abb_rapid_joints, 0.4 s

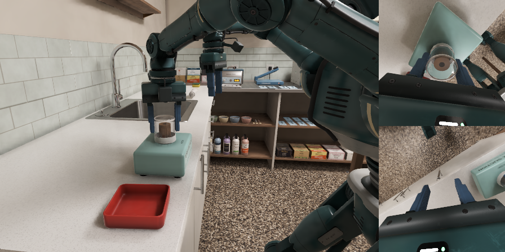R joints 133 35 -116 101 -53 87 -108, 416 -148 183, -6 2 -100, 27 96 0, 56. L joints 123 4 -130 68 -44 74 157, 536 40 111, 0 0 -100, -92 -38 0, 56. Torso joints 364. Camera 356 644 302, 18 -94 -29, -98 -18 -1
T_ROB_R: MoveAbsJ [133.0,35.0,-116.1,100.9,-52.6,86.8,-107.9], vmax, fine, tool0;
T_ROB_R: g_MoveTo 56.3;
T_ROB_L: MoveAbsJ [122.9,4.1,-130.4,67.9,-43.7,74.1,157.3], vmax, fine, tool0;
T_ROB_L: g_MoveTo 56.5;
Set_torso [364.1];

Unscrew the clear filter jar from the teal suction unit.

T_ROB_L: MoveAbsJ [122.5,4.1,-130.2,67.2,-43.5,74.9,156.4], vmax, fine, tool0;
T_ROB_L: g_MoveTo 71.7;
